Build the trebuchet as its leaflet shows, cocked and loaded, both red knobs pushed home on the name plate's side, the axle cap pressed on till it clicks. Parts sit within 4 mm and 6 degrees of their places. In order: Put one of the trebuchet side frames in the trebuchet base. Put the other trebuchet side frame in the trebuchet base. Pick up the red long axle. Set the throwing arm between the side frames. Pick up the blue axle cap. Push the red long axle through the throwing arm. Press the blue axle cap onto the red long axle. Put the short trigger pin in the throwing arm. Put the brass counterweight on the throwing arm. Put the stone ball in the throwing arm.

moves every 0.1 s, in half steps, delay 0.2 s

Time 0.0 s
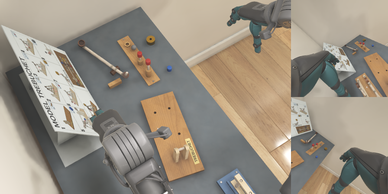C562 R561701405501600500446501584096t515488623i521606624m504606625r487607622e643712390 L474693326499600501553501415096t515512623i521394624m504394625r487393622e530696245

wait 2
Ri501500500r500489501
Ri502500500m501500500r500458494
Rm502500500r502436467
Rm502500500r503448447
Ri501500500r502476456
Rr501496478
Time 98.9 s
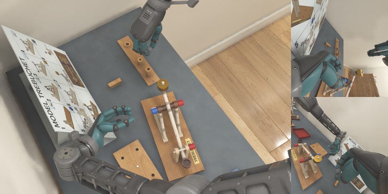C562 R494706397501600500430501428013t515532624i524560625m507560625r490543555e579666473 L476732358595501532529450418030t515476624i524431625m507430625r490460566e516694288

R536478398
R536478398
R534480398
R534484398
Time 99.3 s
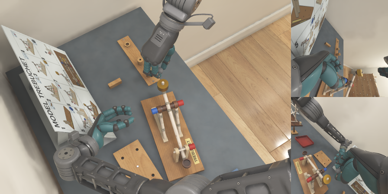C562 R502701375501600500430501428013t515532624i524560625m507560625r490543555e571663467 L476732358595501532529450418030t515476624i524431625m507430625r490460566e516694288

R536500398e456496444
R536518400e460504440
R532542408e468518442
R528562418
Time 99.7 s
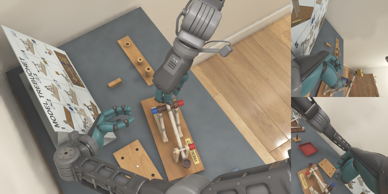C562 R509700354501600501430501428013t515532624i524560625m507560625r490543555e562662456 L476732358595501532529450418030t515476624i524431625m507430625r490460566e516694288

R526578430t502510498i499495499
R524586438
R520592444498500500500
R518592450
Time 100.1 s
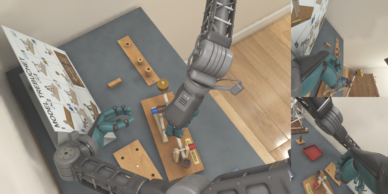C562 R515714337501600501430501428013t516532624i524560625m507560625r490543555e556668444 L476732358595501532529450418030t515476624i524431625m507430625r490460566e516694288

R514586462e504540466
R510576474
R504558488
R502538496
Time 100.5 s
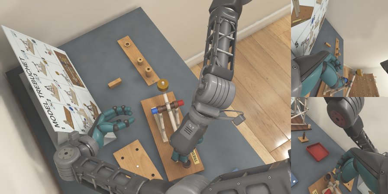C562 R519733327501600500430501428013t516532624i524560625m507559625r490543555e556679435 L476732358595501532529450418030t515476624i524431625m507430625r490460566e516694288

R500518500
hold
hold
Rt500511497m499495498
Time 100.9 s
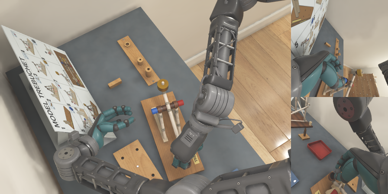C562 R519740326501600500430501428013t516532624i524560625m507559625r490543555e557683432 L476732358595501532529450418030t515476624i524431625m507430625r490460566e516694288

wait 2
R502512502
R504524504
R506530504
R504528504
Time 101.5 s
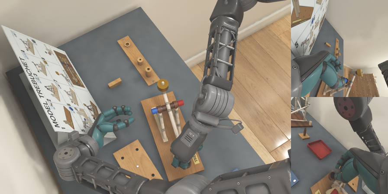C562 R519741326501600500430500428013t516532624i524560625m506560625r490543555e558683433 L476732358595501533529450418030t515476624i524431625m507430625r490460566e516694288

R502524502
R502516502
R500508500
hold
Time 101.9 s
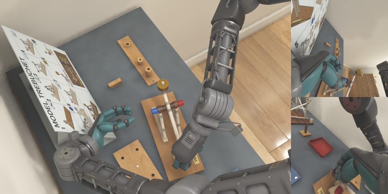C562 R520747327501600500430501428013t516532624i524560625m506560625r490543555e559686433 L476732358595501533529450418030t515476624i524431625m507430625r490460566e516694288

hold
hold
hold
Rt500505499i500497499m500498499
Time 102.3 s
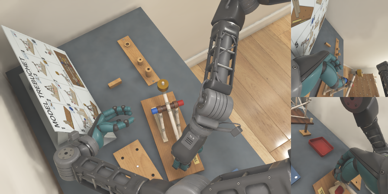C562 R520747327501600500430500428013t516532624i524560625m506560625r490543555e560687433 L476732358595501533529450418030t515476624i524431625m507430625r490460566e516694288

R500500500500502500500t499500500i500499500m500499500
Rt500498500i500502500m500502500
R500500500500498500500t500496500i500505500m500504500
Rt500494500i500509500m500509500r500499503
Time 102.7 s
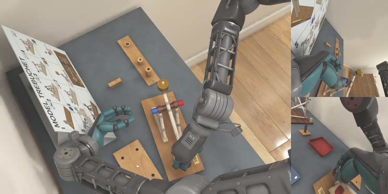C562 R520747327501600500430500429014t515531625i524560626m506560625r490543555e560687433 L476732358595501533529450418030t515476624i524431625m507430625r490460566e516694288

R500496500m500508500r500498506
R500482500t500498500i500504500m500505500r500498508
R500464500e490480504
R500444500r500499505e486470506
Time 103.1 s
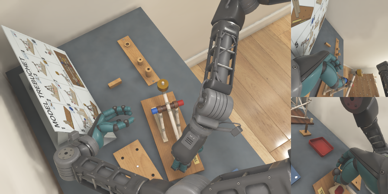C562 R520747327501600500431500428028t515525625i524568626m506568625r490541559e560687433 L476732358595501533529450418030t515476624i524431625m507430625r490460566e516694288

R500430500r500500503e484466506
R500426500
R500428500
R500444498
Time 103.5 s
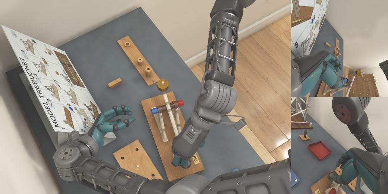C562 R520734327501600500430500428028t515525625i524568626m506569625r490540566e557681434 L476732358595501533529450418030t515476624i524431625m507430625r490460566e516694288

R500464498
R500484500
hold
hold
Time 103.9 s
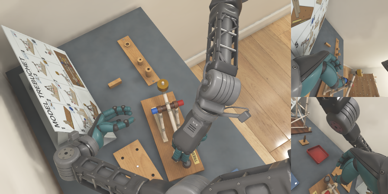C562 R520724327501600500431500428028t515525625i524568626m506569625r490540566e555676434 L476732358595501533529450418030t515476624i524431625m507430625r490460566e516694288

hold
hold
hold
hold
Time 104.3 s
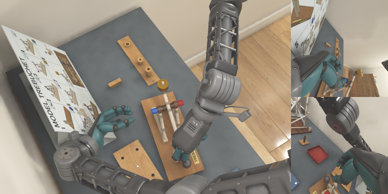C562 R520724327501600500431500428028t515525625i524568626m506569625r490540566e555676434 L476732358595501533529450418030t515476624i524431625m507430625r490460566e516694288

hold
hold
hold
hold
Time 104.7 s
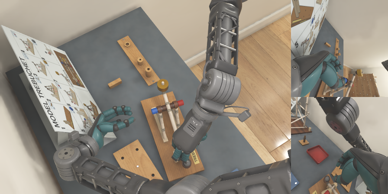C562 R520724327501600500431501428028t515525625i524568626m506569625r490540566e555676434 L476732358595501533529450418030t515476624i524431625m507430625r490460566e516694288

done
